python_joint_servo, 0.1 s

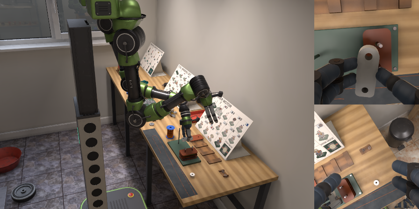R joints 31 0 131 48 -104 98, 475 -335 405, 40 -12 -91, -41 -91 -6, 66, tips 0 -42 145, 12 41 147, -12 41 146. L joints -38 12 73 37 -63 107, 451 -132 142, 10 -5 -99, -15 -99 4, 21, tips 0 19 144, 12 -18 147, -12 -18 146. Torso joints 819. Base. Camera -198 -1322 1074, 31 83 -47, 94 -34 3
right.servo_j([0.543, -0.008, 2.283, 0.840, -1.817, 1.719])
right.gripper.move(0.066)
right.move_thumb(0.000, -0.042, 0.145)
right.move_index(0.012, 0.041, 0.147)
right.move_middle(-0.012, 0.041, 0.146)
left.servo_j([-0.670, 0.218, 1.276, 0.644, -1.097, 1.866])
left.gripper.move(0.021)
left.move_thumb(0.000, 0.019, 0.144)
left.move_index(0.012, -0.018, 0.147)
left.move_middle(-0.012, -0.018, 0.146)
torso.move(0.819)
base.move(0.000, 0.000, 0.000)

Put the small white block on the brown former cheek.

right.servo_j([0.542, -0.009, 2.284, 0.840, -1.817, 1.719])
right.move_thumb(0.000, -0.043, 0.145)
right.move_index(0.012, 0.042, 0.147)
right.move_middle(-0.012, 0.040, 0.146)
left.servo_j([-0.720, 0.332, 1.076, 0.583, -0.998, 2.050])
left.gripper.move(0.006)
left.move_thumb(0.000, 0.006, 0.139)
left.move_index(0.012, -0.006, 0.143)
left.move_middle(-0.012, -0.007, 0.142)
